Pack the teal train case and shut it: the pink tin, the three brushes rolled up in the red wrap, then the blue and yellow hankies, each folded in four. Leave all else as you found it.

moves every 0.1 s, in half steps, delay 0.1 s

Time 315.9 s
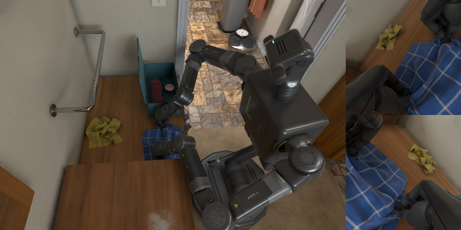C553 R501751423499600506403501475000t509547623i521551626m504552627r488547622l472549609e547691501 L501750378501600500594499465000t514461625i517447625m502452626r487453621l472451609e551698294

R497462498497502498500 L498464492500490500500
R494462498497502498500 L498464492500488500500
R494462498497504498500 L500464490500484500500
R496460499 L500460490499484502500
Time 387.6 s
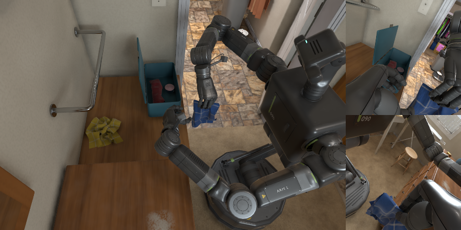C553 R550695411499600500533500406000t516537624i517552626m504548626r488547622l473549610e567658504 L524692396567551555563500422045t515483624i521423625m504423625r487423622l473421610e568691307

hold
hold
hold
hold
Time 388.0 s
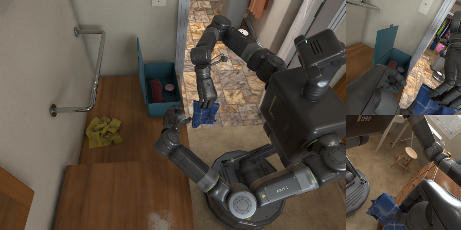C553 R550695411499600500533500406000t516537624i517552626m504548626r488547622l473549610e567658504 L524692395567551555563500422045t515483624i521423625m504423625r487423622l473421610e568691307

hold
hold
hold
hold
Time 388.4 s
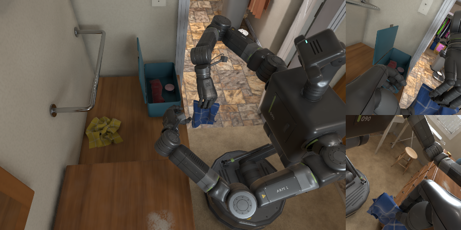C553 R550695411499600500533500406000t516537624i517552626m504548626r488547622l473549610e567658504 L524692396567551555563500422045t515483624i521423625m504423625r487423622l473421610e568691307

hold
hold
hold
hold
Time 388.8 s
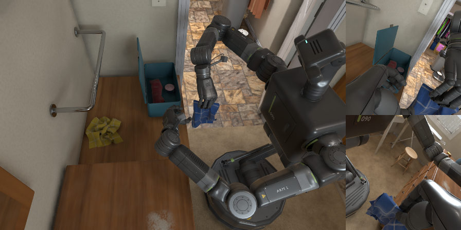C553 R550695411499600500533500406000t516537624i517552626m504548626r488547622l473549610e567658504 L524692396567551555563500422045t515483624i521423625m504423625r487423622l473421610e568691307

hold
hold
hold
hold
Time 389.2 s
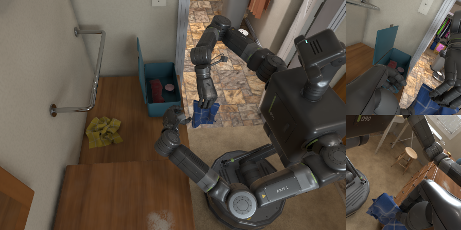C553 R550695411499600500533500406000t516537624i517552626m504548626r488547622l473549610e567658504 L524692396567551555563500422045t515483624i521423625m504423625r487423622l473421610e568691307

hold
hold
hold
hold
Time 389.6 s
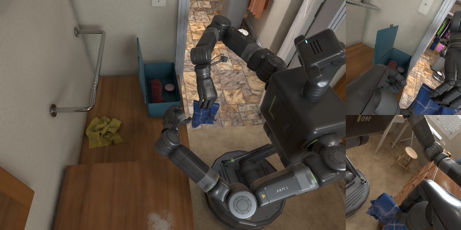C553 R550695411499600500533500406000t516537624i517552626m504548626r488547622l473549610e567658504 L524692396567551555563500422045t515483624i521423625m504423625r487423622l473421610e568691307

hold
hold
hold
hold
R503494499500494500500 L503500499502500497500t500504500i500496500m500496500r500496500l500495500
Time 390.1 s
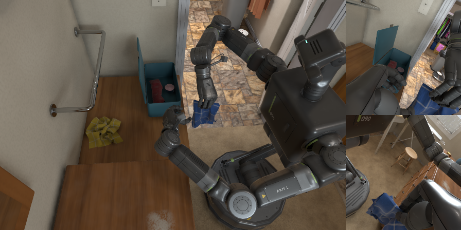C553 R550695411499600500533500406000t516537624i517552626m504548626r488547622l473549610e567658504 L524692396567551555563500422045t515483624i521423625m504423625r487423622l473421610e568691307

R502490501500486500500e493492493 L503500499503500495500t500510500i500491500m500490500r500490500l500490500
R501486503500478500500e490490490 L500500500507500493500t500515500i500486500m500485500r500485500l500489499
R502484504500474500500 L500500500507500493500t500517500i500485500m500483500r500484500l500489497
R502482504500472500500 L502502501508500491500t500515500i500485500m500484500r500487500l500490496
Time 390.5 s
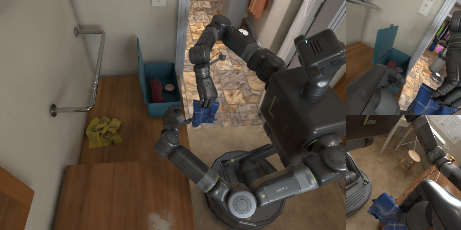C553 R550693412500600500541500409000t516537624i517552626m504548626r488547622l473549610e566656503 L524693396568547556563500423062t515492624i521414625m504414625r487414622l472411609e568692308

R501482506500468500500 L502502501508500491500t500511500r500490500
R501480506503466499500 L502502501508500488500i500495500r500494500l500493497
R501480506503464499500 L502500501508498488500i500498500l500495498
R501478506500464500500 L502502501511498488500
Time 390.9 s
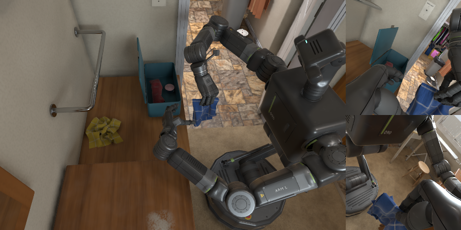C553 R550690413500600500560500420000t516537624i517552626m504548626r488547622l473549610e562656499 L524693396571539558563500423094t515508624i521399625m504399625r487399622l472402606e569695309

R503478507500464500500 L502502501511500488500
R503480507500464500500e481486478 L502502501510500490500
R501480506500466500500e483486479 L502502501510500490500
R501480506502468501500 L502502501510498490500
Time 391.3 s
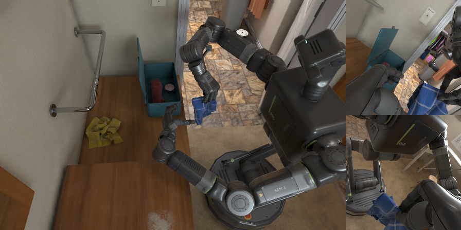C553 R549686415500600499579500438000t516537624i517552626m504548626r488547622l473549610e558654495 L524693397574529561564500423095t515508624i521398625m504398625r487398622l473400605e569698311

R502482504503470499500 L502500501508498491500
R502484504503472499500 L502502501506500492500
R501486503500476500500 L502500501506500492500
R501488503500482500500 L502498501504500493500
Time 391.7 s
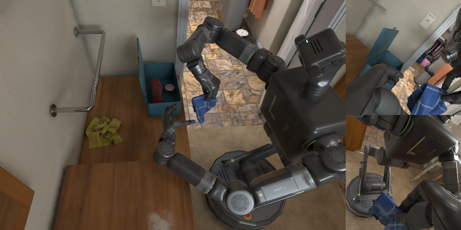C553 R549682416500600500590500457000t516537624i517552626m504547626r488547622l473549610e555652490 L523694398575520563564500423095t515508624i521398625m504398625r487398622l473400605e570700313

R503490502500486500500 L502500501505500496500
hold
R503496499
hold
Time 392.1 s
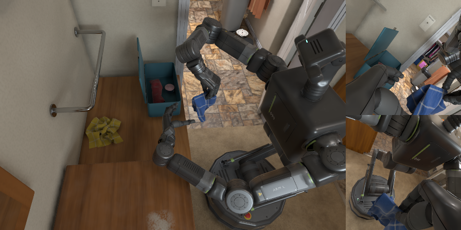C553 R549681417500600500594500467000t516537624i517552626m504547626r488547622l473549610e553652489 L523694398576515563564500423095t515508624i521398625m504398625r487398622l473400605e571702314

hold
hold
hold
R501498498500498500500
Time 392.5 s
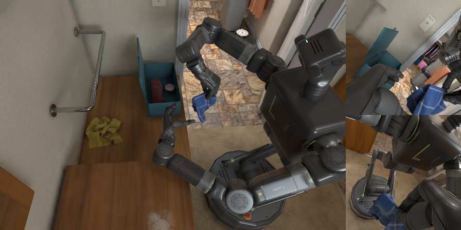C553 R549681417500600500594500466000t516537624i517552626m504547626r488547622l473549610e553652489 L523694398576515563564500423095t515508624i521398625m504398625r487398622l473400605e571702314

hold
hold
hold
hold
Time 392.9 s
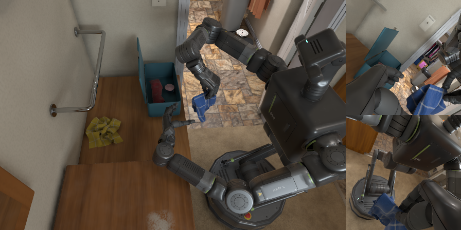C553 R549681417500600500595500467000t516537624i517552626m504547626r488547622l473549610e553652488 L523694398576516564564500423095t515508624i521398625m504398625r487398622l473400605e571702314

R504498498
hold
R504496498
hold
hold
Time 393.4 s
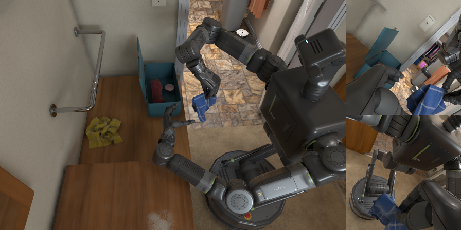C553 R549681417500600500594500467000t516537624i517552626m504547626r488547622l473549610e553652488 L523694398576516564564500423095t515508624i521398625m504398625r487398622l473400605e571702314

hold
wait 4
R503498499500494500500 L506496499t500499500i500501500r500502500l499500500
R504498501500486500500 L508496498t500493501i500504501m500502500
R503498502502480501500 L510498500t500498500i500502500r500501500e500500490
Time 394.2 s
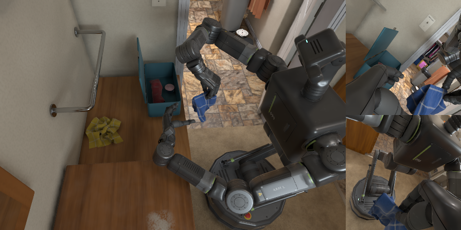C553 R549681417501600500595500470000t516537624i517552626m504547626r488547622l473549610e553652488 L524694398576516563564500423093t515507624i521399625m504398625r487399622l472401605e571702314

R502498501502476501500 L510498500t500495501i500504501m500502500r500501500
R502498501500474500500e488498482 L511496498498502499500t500502500i500500499
R502498501500472500500 L513494499i500499500
R502498504500472500500 L514496500500502500500
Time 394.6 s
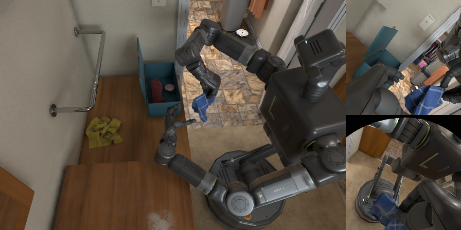C553 R549681418500600500599500487000t516537624i517552626m504547626r488547622l473549610e551652485 L525694398576516563564499423088t515504625i521402626m504400625r487400622l472402606e571702312

R503498502500474500500 L514498500t500501499i500499500
R502498501502476501500 L514498500
R502498501502478501500e493494488 L514498500
R502498501500484500500 L516498501
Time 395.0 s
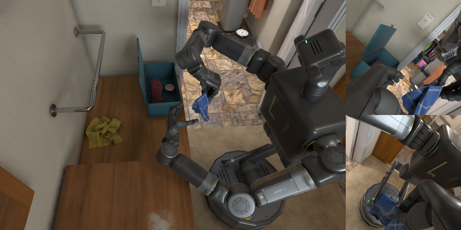C553 R549681418500600501600500505000t516537624i517552626m504547626r488547622l473549610e549652482 L528694398576516563563500423090t515505624i521401625m504400625r487400622l472402606e572703311

R503498499500490500500 L518496502
L523498506
L527500511
L531502519
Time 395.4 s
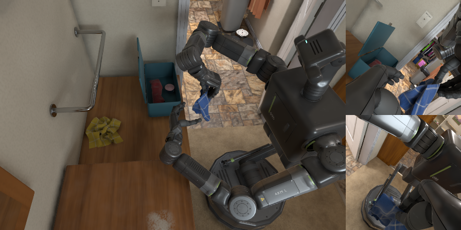C553 R549681419500600500599500512000t516537624i517552626m504547626r488547622l473549610e548651481 L531694400576516563563500423090t515506624i521401625m504400625r487400622l472402606e573705309

L536504525
L537504528
L536504529
L529502525
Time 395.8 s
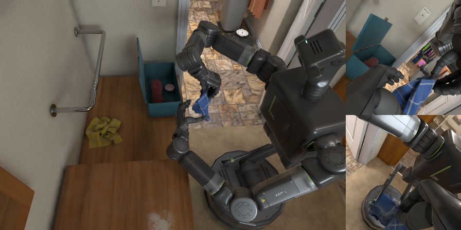C553 R549681419500600500599500511000t516537624i517552626m504547626r488547622l473549610e548652481 L538695405577515562563500423090t515506624i521401625m504400625r487400622l472402606e576708309

L524502519
L516502508
hold
L501498498
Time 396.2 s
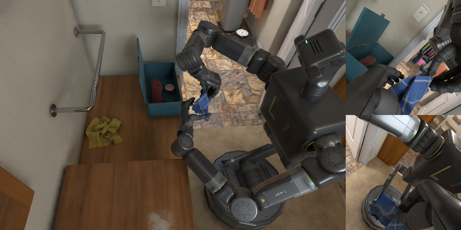C553 R549681419500600500599500511000t516537624i517552626m504547626r488547622l473549610e548651481 L542696408577515562563500423090t515506624i521401625m504400625r487400622l472402606e577710309

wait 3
Lt500497500i500502500m500502500r500501500l500502501
Lt500494500i500505500m500505500r500504500l500505502
Lt500494500m500505500r500504500
Lt500494500i500504500m500505500r500504500
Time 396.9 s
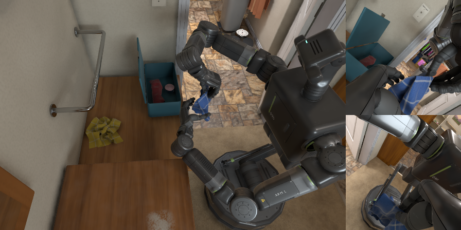C553 R549681419500600500599500511000t516537624i517552626m504547626r488547622l473549610e548651481 L542696408577515562563500423085t515503624i521403626m504402625r487402622l472404607e577710309

Lt500494500i500505500m500505500r500504500l500504501
Lt500494500m500505500r500504500l500509502
Lt500494500i500505500m500505500r500504500l500509501
Lt500494500i500505500m500505500r500505500l500507501
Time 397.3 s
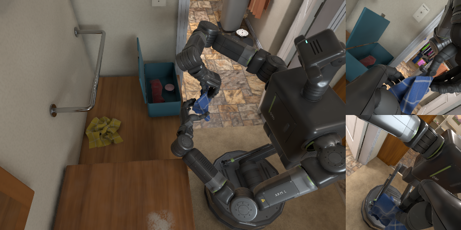C553 R549681419500600500599500511000t516537624i517552626m504547626r488547622l473549610e548651481 L542696408577515562563500423071t515495624i521409625m504409625r487407622l472411609e577710309

Lt500495500m500505500r500505500l500505500
Lt500495500i500505500m500505500r500505500l500505500
Lt500495500i500505500m500505500r500505500
Lt500496500i500505500m500505500r500505500l500505500
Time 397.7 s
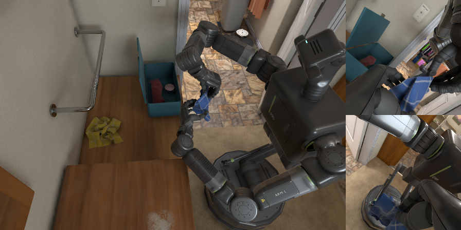C553 R549681419500600500599500511000t516537624i517552626m504547626r488547622l473549610e548651481 L542696408577515562563500423059t515489624i521414625m504415625r488413622l472420609e577710309

Lt500496500i500505500m500505500r500505500l500505500
Lt500496500i500505500m500505500r500505500l500505500
Lt500496500i500505500m500505500r500505500l500505500
Lt500496500i500505500m500505500r500505500l500505500
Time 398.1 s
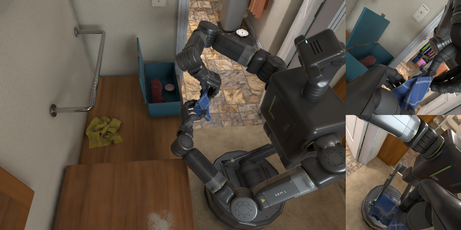C553 R549681419500600500599500511000t516537624i517552626m504547626r488547622l473549610e548651481 L542696408577515562563500423048t515484624i521421625m504421625r488419622l472426609e577710309

Lt500497500i500505500m500505500r500505500l500505500
Lt500496500i500505500m500505500r500505500l500505500
Li500505500m500505500r500505500l500505500
Lt500496500i500505500m500505500r500505500l500505500
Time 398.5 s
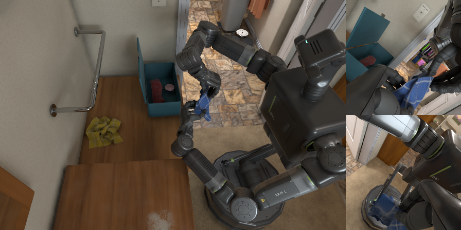C553 R549681419500600500599500511000t516537624i517552626m504547626r488547622l473549610e548651481 L542696408577515562563500423038t515480624i521427626m504427625r488425622l472432609e577710309

Lt500496500i500505500m500505500r500505500l501505500
Lt500496500i500506500m500505500r500505500l501505500
Lt500496500i500506500m500505500r500505500l500505500
Lt500496500i500506500m500505500r500505500l500505500
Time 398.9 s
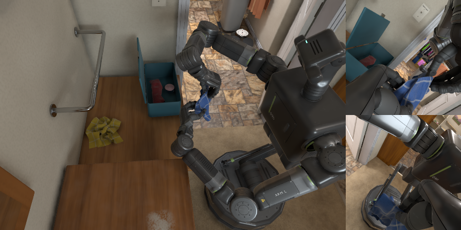C553 R549681419500600500599500511000t516537624i517552626m504547626r488547622l473549610e548651481 L542696408577515562563500423027t515476624i521433626m504434625r488431622l473438609e577710309

Lt500496500i500506500m500505500r500505500l500505500
Lt500496500i500506500m500505500r500505500l500505500
Lt500495500i500506500m500505500r500506500l500505500
Lt500495500i500506500m500505500r500506500l500505500
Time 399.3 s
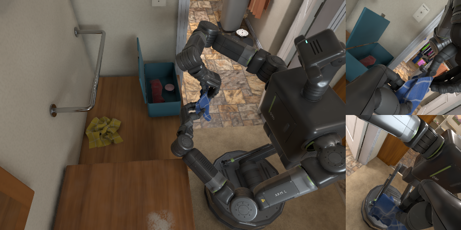C553 R549681419500600500599500511000t516537624i517552626m504547626r488547622l473549610e548651481 L542696408577515562563500423016t515471624i521441626m504440625r488437622l472444609e577710309

Lt500495500i500506500m500505500r500506500l500505500
Lt500495500i500507499m500505500r500506500
Lt500495500i500507499m500505500r500506500
Lt500495500i500506499m500505500r500506500
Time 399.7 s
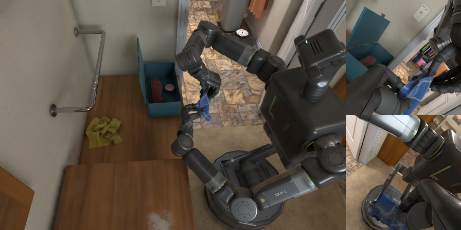C553 R549681419500600500599500511000t516537624i517552626m504547626r488547622l473549610e548651481 L542696408577515562563500423004t515465624i521448626m504446626r488445622l472450609e577710309

Lt500494500m500506500r500506500
Lt500493499
Lt500492498i499504499m500503499r500503499
Lt501481493i498510496m500506496
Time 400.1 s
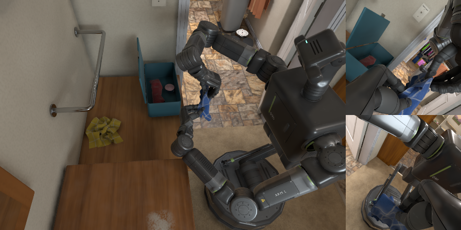C553 R549681419500600500599500511000t516537624i517552626m504547626r488547622l473549610e548652481 L542696408577515562563500423000t515465626i522450625m504450627r487452622l472451609e577710309

Lt502472489i498515494m500508495
Lt503469487i498518492m501509495
hold
hold
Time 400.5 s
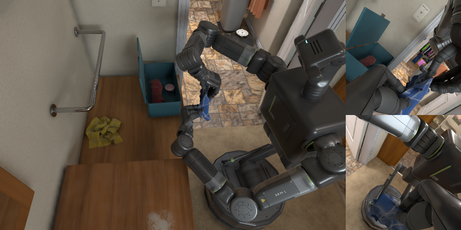C553 R549681419500600500599500511000t516537624i517552626m504547626r488547622l473549610e548652481 L542696408577515562563500423000t514464625i519450625m503450626r487453621l472451609e577710309

hold
hold
hold
hold
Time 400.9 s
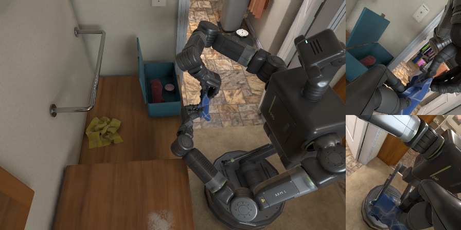C553 R549681419500600500599500511000t516537624i517552626m504547626r488547622l473549610e548652481 L542696408577515562563500423000t515464625i521450625m505450626r487453621l472451609e577710309

hold
hold
hold
hold
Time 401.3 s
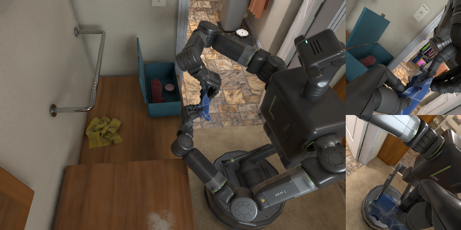C553 R549681419500600500599500511000t516537624i517552626m504547626r488547622l473549610e548652481 L542696408577515562563500423000t515464625i521450625m505450626r487453621l472451609e577710309

hold
hold
hold
hold
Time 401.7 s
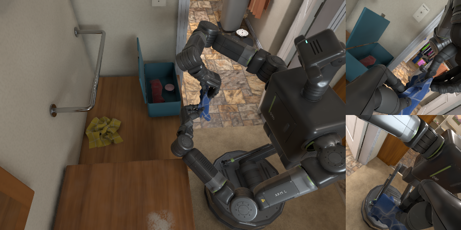C553 R549681419500600500599500511000t516537624i517552626m504547626r488547622l473549610e548652481 L542696408577515562563500423000t515464625i521450625m505450626r487453621l472451609e577710309

hold
hold
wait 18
Rt502525490i503484494m500494496r500501500l499501500
Rt500513495i503494498m500505500r499507500l499505500
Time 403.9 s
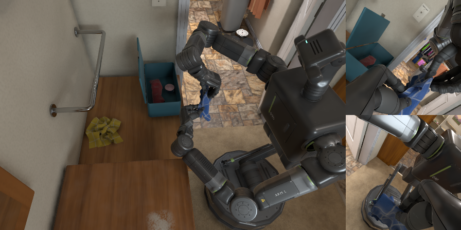C553 R549681419500600500599500511000t516537624i517552626m504547626r488547622l473549610e548652481 L542696408577515562563500423000t515464625i521450625m505450626r487453621l472451609e577710309

Rt499495499i503512501m500513500r499518500l498520501
Rt497486500i501517499m500525502r500520501l500521500
Rt498483500i501518498m500520500r501513500l501517499
Rt499488501i501511499m500511499r501509499l501508499
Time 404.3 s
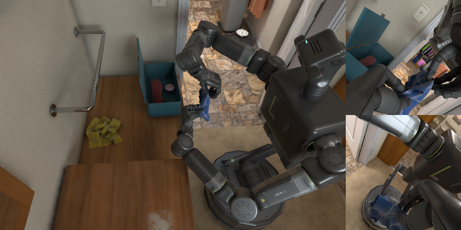C553 R549681419500600500599500511011t516535623i520560626m504560626r487562622l471565610e548652481 L542696408577515562563500423000t515464625i521450625m505450626r487453621l472451609e577710309

Ri500504500
Rl500501500
Ri500499500
Rt500501500
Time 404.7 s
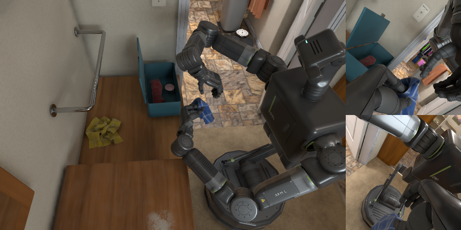C553 R549681419500600500599500511033t515523624i521571625m504571625r488571621l472573609e548651481 L542696408577515562563500423000t515464625i521450625m505450626r487453621l472451609e577710309

hold
hold
hold
hold
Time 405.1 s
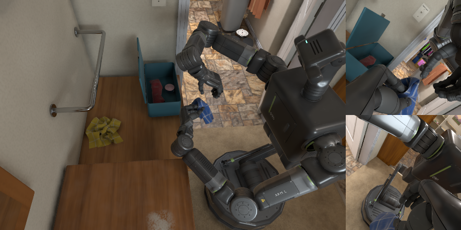C553 R549681419500600500599500511032t515523624i521570625m504571625r488571621l472572609e548651481 L542696408577515562563500423000t515464625i521450625m505450626r487453621l472451609e577710309

hold
hold
hold
hold
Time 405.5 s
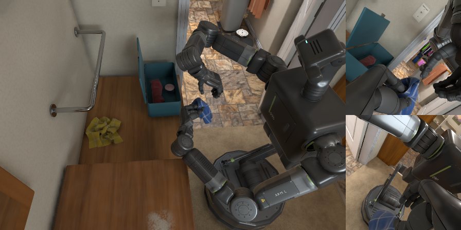C553 R549681419500600500599500511032t515523624i521570625m504571625r488571621l472572609e548651481 L542696408577515562563500423000t515464625i521450625m505450626r487453621l472451609e577710309

hold
R507480504500504500500
R510462510499508502500
R513454513499512502500
